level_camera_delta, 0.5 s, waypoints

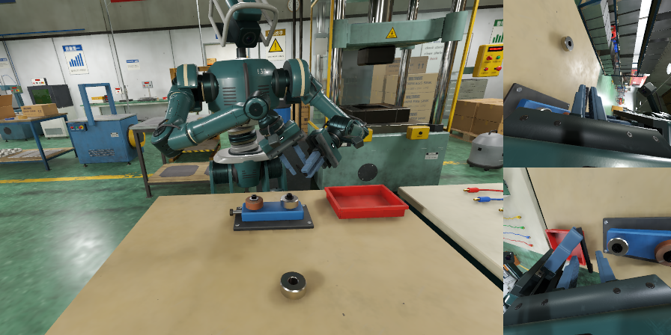R 120 246 664, 52 85 8, -84 53 -10, 32. L 139 247 623, -61 42 -67, -52 -85 -7, 8. Base. Camera 434, -2 34 94, 100 5 0

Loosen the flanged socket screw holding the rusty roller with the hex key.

R500502500500500500468 L500499501500500500492 B500500500
